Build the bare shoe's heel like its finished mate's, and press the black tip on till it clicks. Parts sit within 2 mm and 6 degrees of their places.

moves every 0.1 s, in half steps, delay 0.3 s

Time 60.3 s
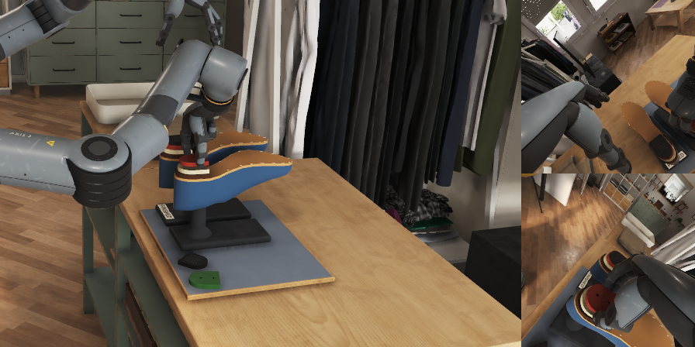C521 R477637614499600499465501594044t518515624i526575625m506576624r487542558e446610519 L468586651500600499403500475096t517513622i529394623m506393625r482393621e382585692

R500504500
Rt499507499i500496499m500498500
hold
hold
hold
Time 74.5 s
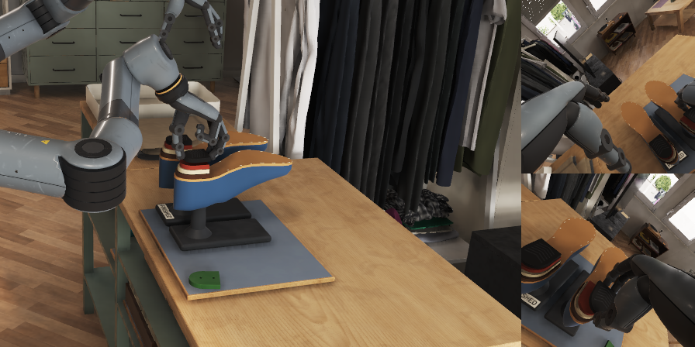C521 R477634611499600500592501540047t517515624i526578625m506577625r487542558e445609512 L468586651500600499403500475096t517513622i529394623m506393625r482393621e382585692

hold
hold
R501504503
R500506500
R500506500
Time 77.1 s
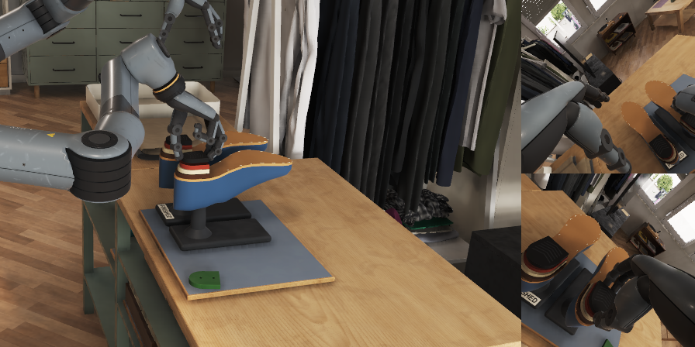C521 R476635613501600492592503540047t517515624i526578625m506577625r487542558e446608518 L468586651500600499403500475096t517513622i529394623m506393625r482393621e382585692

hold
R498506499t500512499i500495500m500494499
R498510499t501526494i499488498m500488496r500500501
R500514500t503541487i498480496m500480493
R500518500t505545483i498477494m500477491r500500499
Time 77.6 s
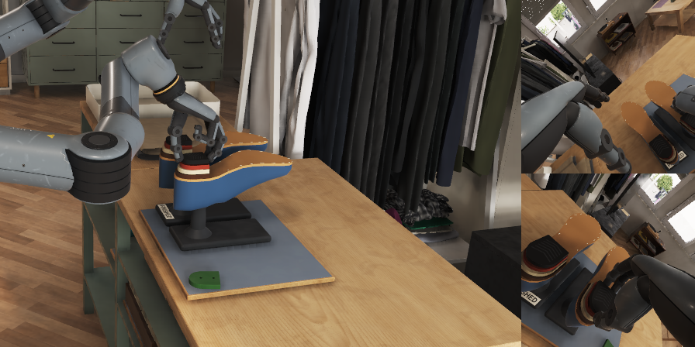C521 R476636613501600492592502540047t517515624i526578625m506577625r487542558e446608518 L468586651500600499403500475096t517513622i529394623m506393625r482393621e382585692

R500522500t506546483i498476495m500476492
R502526501
R502530501r500501499
R501532498
R503532499
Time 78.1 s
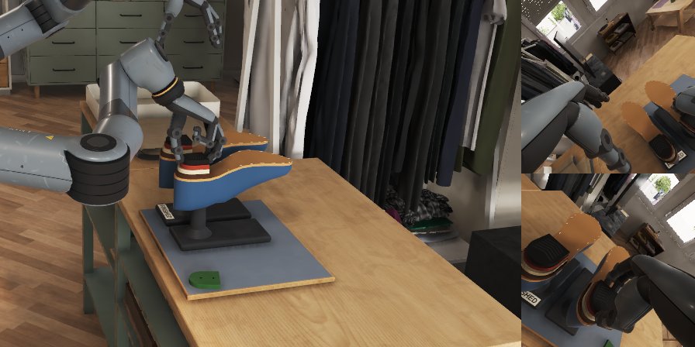C521 R476637613502600493592501539044t515517623i526577624m506577624r487542558e445609518 L467586651500600499403500475096t517513622i529394623m506393625r482393621e382585692

R503532499497500503500
hold
hold
R503514499t506540486i498479495m500480494r500500499
R503498499t506537489i498481496m500481495e500490496
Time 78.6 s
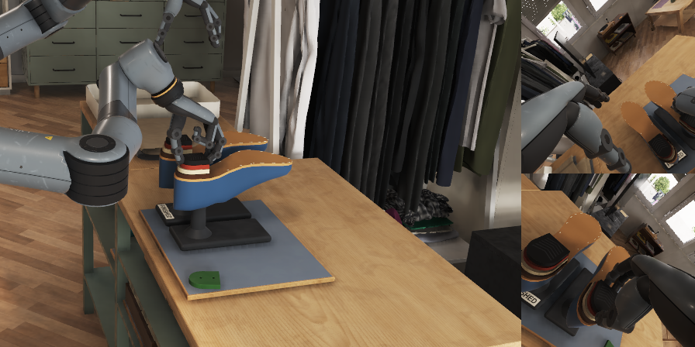C521 R476637613502600493592501539043t514517623i526577625m506577624r486543557e445610518 L467586650501600499403500475096t517513622i529394623m506393625r482393621e382585692

R500494500t505534490i499482496m500483495
R500494500t504528494i499486498m500486497
R500494500t504527494m500487497
hold
Rm500486496
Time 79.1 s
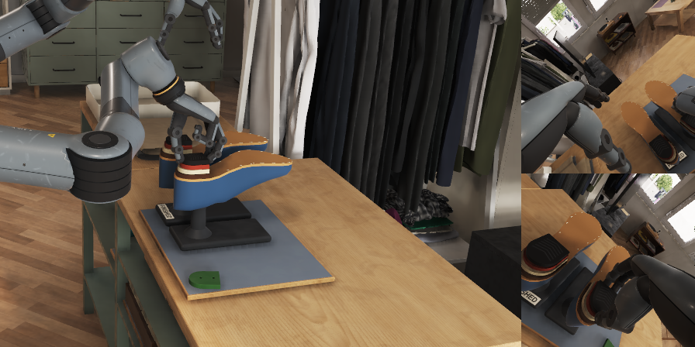C521 R476636613501600492592503539044t515516623i526577625m506577624r486543556e446608518 L468586651500600499403500475096t517513622i529394623m506393625r482393621e382585692

hold
Rt502521496i499490498m500490497
R498498499t501507499i500497499m500497499
Rt500499500i500501500m500501500
Rt500499500i500501500m500501500
R500500500t500499500i500501500m500501500
R500500500t500498500i500502500m500502500
R498496499t500494500i500505500m500505500r500499502
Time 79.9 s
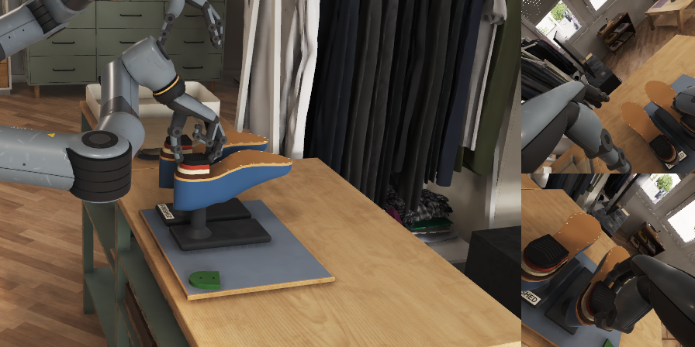C521 R476636613501600492592502539048t515514623i526579625m506579625r486543556e446608518 L468586651500600499403500475096t517513622i529394623m506393625r482393621e382585692

R500478496t501490500i501510500m500510500r500499505
R500458489t501489500i501511500m500512500r500499505
R501440468t501493500i501507500m500507500r500499505
R500432445t501497500r500499505
R501438424t501500500r500499504
R503452414r500499503e482482431
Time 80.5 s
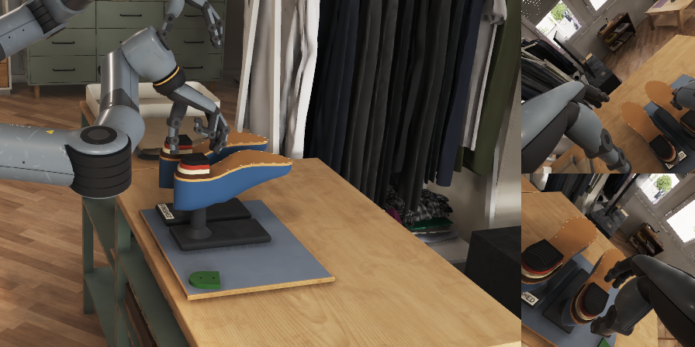C521 R476630611501600492592502540071t516503624i528590625m506590625r487542561e446606517 L468586651500600499403500475096t517513622i529394623m506393625r482393621e382585692

R503464414e478486427
R502474422r500500501e475490432
R501482437
R502488455
R502494477
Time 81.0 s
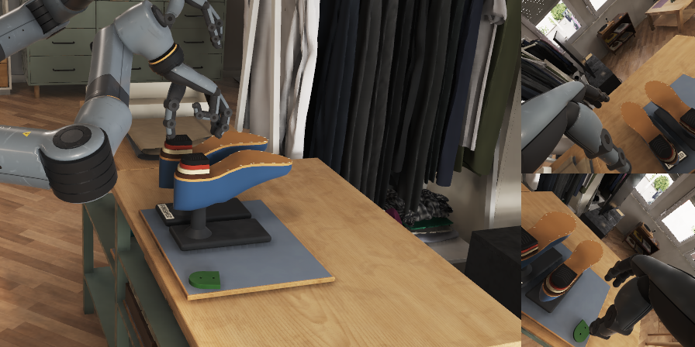C521 R477616590501600492592502539073t517502624i528591625m506591625r487540566e442601501 L468586651500600499403500475096t517513622i529394623m506393625r482393621e382585692

hold
R500500500
hold
hold
hold
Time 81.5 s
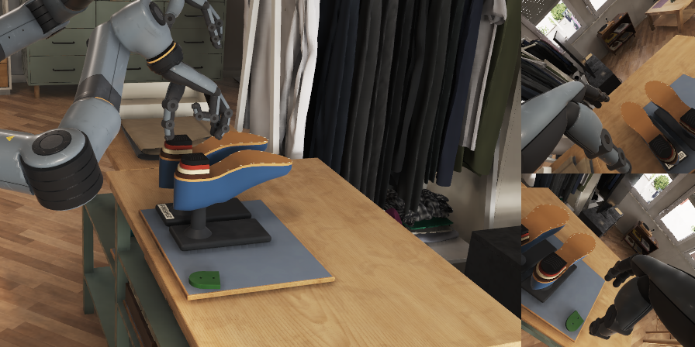C521 R477613582501600492592502540073t517502624i528591625m506591625r487540566e438600493 L468586651500600499403500475096t517513622i529394623m506393625r482393621e382585692

hold
hold
hold
hold
hold
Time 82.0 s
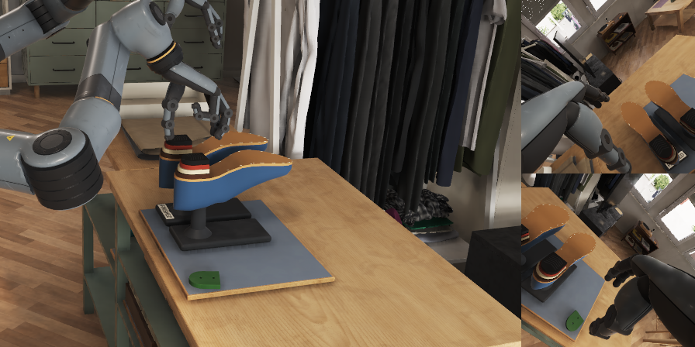C521 R477613582501600492592502539073t517502624i528591625m506591625r487540566e438600493 L468586651500600499403500475096t517513622i529394623m506393625r482393621e382585692

hold
hold
hold
hold
hold
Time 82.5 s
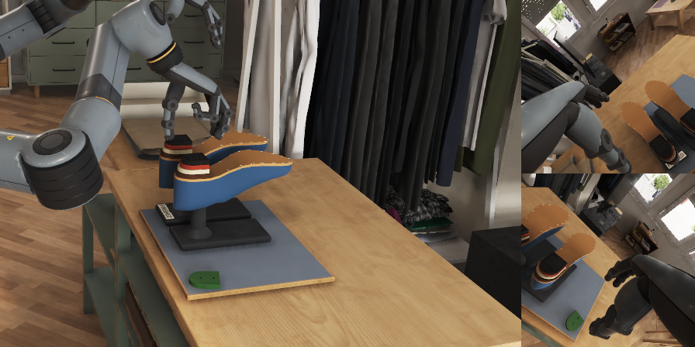C521 R477613582501600492592502539073t517502624i528591625m506591625r487540566e438600493 L468586651500600499403500475096t517513622i529394623m506393625r482393621e382585692

done
